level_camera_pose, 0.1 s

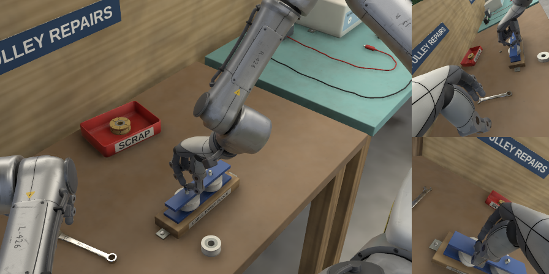R -35 773 820, -13 99 -6, -71 -5 70, 0, tips 18 39 122, 19 62 124, 7 49 68, -11 46 60. L -251 682 609, 0 100 0, -8 0 -100, 43, tips 14 -21 134, 26 -80 135, 7 -81 135, -11 -43 71. Base. Camera 861, 0 61 79, 100 -1 0
R491693455487599494429495570000t500500500i500500500m500500500r500500500 L437671402500600500492500400043t500500500i500500500m500500500r500500500 B500500500

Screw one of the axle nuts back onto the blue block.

R491694455t500507497i501493497
